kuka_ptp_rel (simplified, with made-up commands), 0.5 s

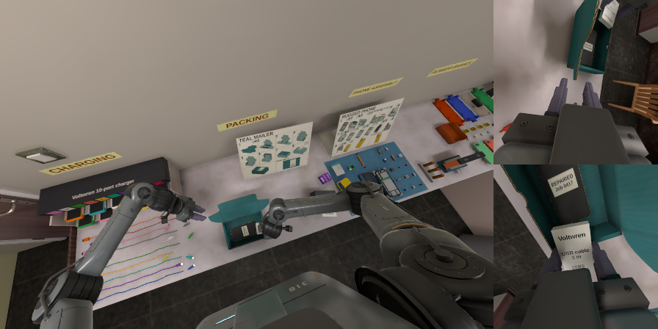R joints 25 34 -87 103 -55 -58 61, 184 -112 950, 0 0 -100, 97 -22 0, 54. L joints 35 38 -58 81 -81 -2 31, 341 155 1049, -37 -48 -79, -92 6 40, 30. Torso joints 740. Base. Head -20 69. Camera 213 -19 1847, 34 -12 -93, -34 -94 0

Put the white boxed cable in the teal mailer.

R: PTP_REL {A1 0.78, A2 -20.11, A3 1.57, A4 -15.30, A5 -8.54, A6 -2.83, A7 -0.27}
R: GRIP(51.2)
L: PTP_REL {A1 0.00, A2 -0.05, A3 -0.02, A4 -0.04, A5 0.03, A6 -0.01, A7 -0.01}
